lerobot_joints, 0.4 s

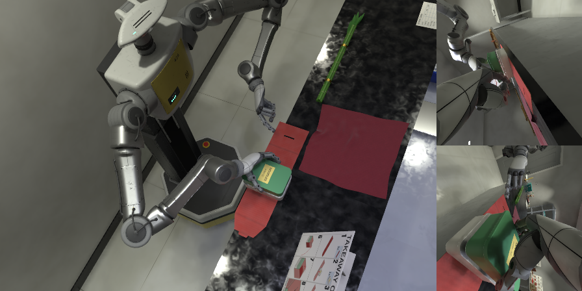R joints 34 62 -52 137 38 -47 -17, 553 -145 84, 62 1 -79, 3 100 3, 104, tips 8 -13 131, 26 114 133, 7 105 136, -10 109 132. L joints 46 65 -99 130 -56 -49 37, 494 124 55, 95 -1 -31, 0 100 -3, 0, tips 27 -85 102, 31 -119 131, 5 -44 70, -11 -40 64. Torso joints 905. Base. Camera 846 -624 1451, -34 33 -88, 88 45 -17
{"right_j1.pos": 34.1, "right_j2.pos": 62.2, "right_j3.pos": -51.7, "right_j4.pos": 137.1, "right_j5.pos": 37.5, "right_j6.pos": -47.5, "right_j7.pos": -17.3, "right_grip.pos": 100, "right_thumb_x.pos": 8.4, "right_thumb_y.pos": -13.3, "right_thumb_z.pos": 130.6, "right_index_x.pos": 25.6, "right_index_y.pos": 114.4, "right_index_z.pos": 133.1, "right_middle_x.pos": 7.3, "right_middle_y.pos": 105.3, "right_middle_z.pos": 136.1, "right_ring_x.pos": -10.5, "right_ring_y.pos": 108.7, "right_ring_z.pos": 131.7, "left_j1.pos": 45.6, "left_j2.pos": 64.8, "left_j3.pos": -98.6, "left_j4.pos": 130.0, "left_j5.pos": -55.9, "left_j6.pos": -49.3, "left_j7.pos": 37.0, "left_grip.pos": 0, "left_thumb_x.pos": 27.2, "left_thumb_y.pos": -85.1, "left_thumb_z.pos": 102.2, "left_index_x.pos": 31.3, "left_index_y.pos": -119.0, "left_index_z.pos": 130.8, "left_middle_x.pos": 5.4, "left_middle_y.pos": -43.6, "left_middle_z.pos": 70.3, "left_ring_x.pos": -10.7, "left_ring_y.pos": -40.4, "left_ring_z.pos": 63.5, "t1.pos": 904.5, "forward.pos": 0.0, "left.pos": 0.0, "turn_left.pos": 0.0}

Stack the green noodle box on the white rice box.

{"right_j1.pos": 33.7, "right_j2.pos": 62.0, "right_j3.pos": -51.9, "right_j4.pos": 137.1, "right_j5.pos": 37.1, "right_j6.pos": -47.5, "right_j7.pos": -17.3, "right_grip.pos": 89, "right_thumb_x.pos": 2.5, "right_thumb_y.pos": -3.3, "right_thumb_z.pos": 131.6, "right_index_x.pos": 24.7, "right_index_y.pos": 107.6, "right_index_z.pos": 135.3, "right_middle_x.pos": 6.6, "right_middle_y.pos": 93.1, "right_middle_z.pos": 135.3, "right_ring_x.pos": -9.9, "right_ring_y.pos": 102.9, "right_ring_z.pos": 132.6, "left_j1.pos": 45.6, "left_j2.pos": 64.8, "left_j3.pos": -98.6, "left_j4.pos": 130.0, "left_j5.pos": -55.9, "left_j6.pos": -49.3, "left_j7.pos": 37.0, "left_grip.pos": 0, "left_thumb_x.pos": 27.2, "left_thumb_y.pos": -84.8, "left_thumb_z.pos": 102.4, "left_index_x.pos": 31.5, "left_index_y.pos": -119.6, "left_index_z.pos": 130.9, "left_middle_x.pos": 5.7, "left_middle_y.pos": -43.5, "left_middle_z.pos": 70.2, "left_ring_x.pos": -10.6, "left_ring_y.pos": -40.4, "left_ring_z.pos": 64.2, "t1.pos": 904.7, "forward.pos": 0.0, "left.pos": 0.0, "turn_left.pos": 0.0}
